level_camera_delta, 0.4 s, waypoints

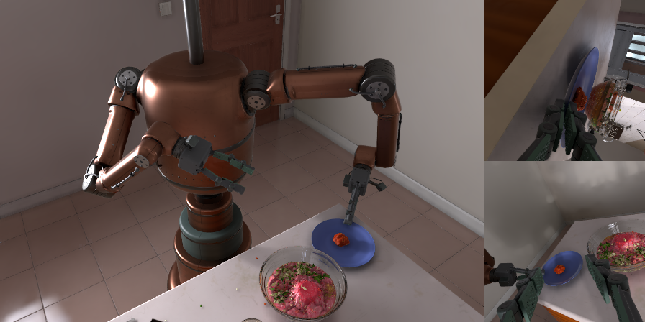R -9 676 852, 89 36 -27, -35 17 -92, 66. L 348 922 927, -37 40 -84, -16 -91 -37, 4. Camera 947, -1 59 81, 100 2 0

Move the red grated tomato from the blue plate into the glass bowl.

R615524505495490515500 L498486500499500501497
